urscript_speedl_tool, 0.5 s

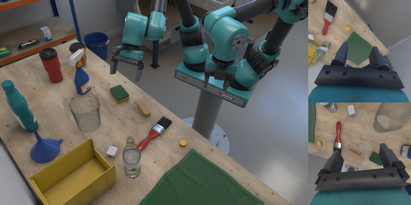R -94 589 718, -20 88 -44, -94 -5 34, 94. L 232 534 612, 0 100 0, 98 0 -21, 56. Camera 841, 2 72 69, 100 -3 0

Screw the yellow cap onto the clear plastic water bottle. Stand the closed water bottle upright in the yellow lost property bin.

speedl(in_tool([0.079, -0.072, 0.133, 0.24, 0.57, -0.26]), a=5) # right
rq_move(0) # right
speedl(in_tool([-0.066, -0.076, 0.155, -0.01, 0.01, -0.45]), a=5) # left
rq_move(103) # left
